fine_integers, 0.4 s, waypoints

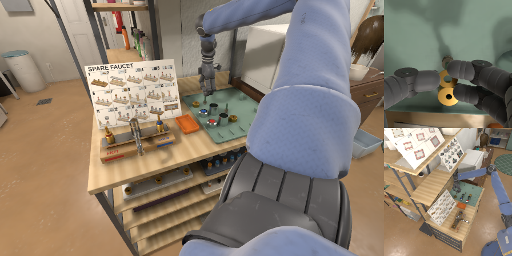R 542 -881 73, 0 0 -100, -82 57 0, 10, tips 0 -20 159, 15 8 160, -15 17 160. Base. Head -56 37. Camera 102 -81 519, 44 -66 -61, -83 -56 0
54240,-88059,7303,-14586,27784,-28,1028,0,-2027,15886,1517,786,15984,-1517,1717,16034,0,0,0,-9790,6501

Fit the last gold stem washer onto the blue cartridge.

54209,-82939,10114,-14585,27785,-34,633,0,-1760,15729,1517,648,15888,-1517,1473,15910,-2,1,0,-9784,6502
